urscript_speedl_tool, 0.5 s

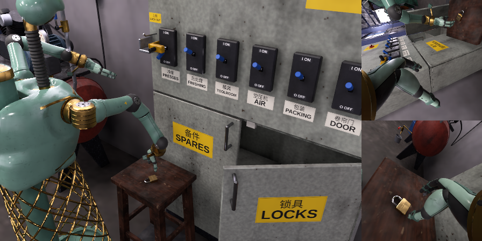R -140 905 1215, 0 100 0, -42 0 91, 56, tips 13 5 105, 18 74 105, 3 74 105. L -363 551 1476, 52 57 64, -78 0 63, 81, tips 13 10 103, 18 -89 104, 3 -90 105. Camera 1498, -1 48 88, 100 1 0

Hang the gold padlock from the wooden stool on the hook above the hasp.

speedl(in_tool([-0.001, 0.000, 0.067, 0.00, 0.00, 0.00]), a=5) # right
rq_move(79) # right
set_thumb([0.000, 0.000, 0.000]) # right
set_index([0.000, 0.000, 0.000]) # right
set_middle([0.000, 0.000, 0.000]) # right
speedl(in_tool([0.000, 0.000, -0.001, 0.00, 0.00, 0.00]), a=5) # left
rq_move(0) # left
set_thumb([0.000, 0.000, 0.000]) # left
set_index([0.000, 0.000, 0.000]) # left
set_middle([0.000, 0.000, 0.000]) # left
